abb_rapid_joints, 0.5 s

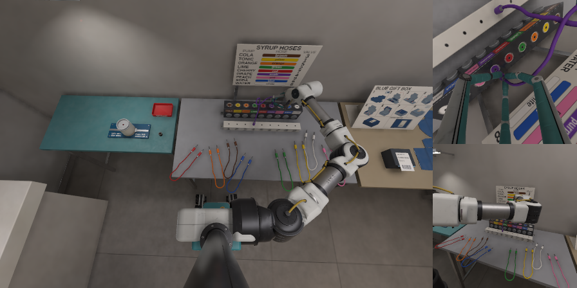R joints 73 58 -79 81 92 -56 -7, 721 -371 167, 39 34 -86, 80 35 49, 7, tips 0 -14 198, 4 3 198, -9 7 199. Torso joints 494. Base. Head 0 68. Camera 34 -11 1144, 37 1 -93, 0 -100 -1
MoveAbsJ [72.8,57.7,-79.3,81.2,92.3,-55.7,-6.9], vmax, fine, tool0;
g_MoveTo 7.1;
Set_thumb [0.0,-13.5,198.4];
Set_index [4.4,3.0,198.5];
Set_middle [-8.8,6.7,198.9];
Set_torso [494.1];
Set_base [0.0,0.0,0.0];
Set_head [0.1,68.0];

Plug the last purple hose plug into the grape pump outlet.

MoveAbsJ [72.2,57.8,-79.3,81.2,92.2,-55.1,-7.0], vmax, fine, tool0;
g_MoveTo 0.0;
Set_thumb [0.0,-1.6,194.4];
Set_index [-9.7,-6.0,191.5];
Set_middle [6.2,-3.3,191.9];
Set_base [0.0,0.1,0.0];
